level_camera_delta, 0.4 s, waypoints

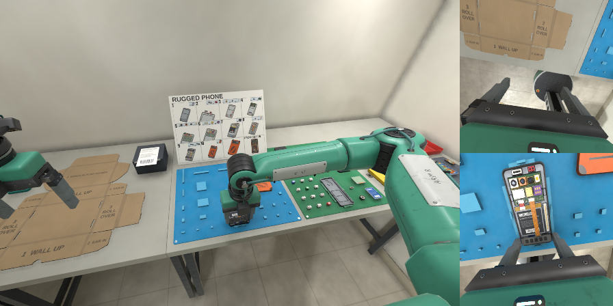R 30 531 330, 0 100 0, 98 0 20, 67. L -390 318 221, 0 100 0, 98 0 19, 110. Base. Camera 554, 0 62 78, 100 0 0

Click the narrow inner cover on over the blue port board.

R499497500500500500507 L500500500500500500500 B500500500
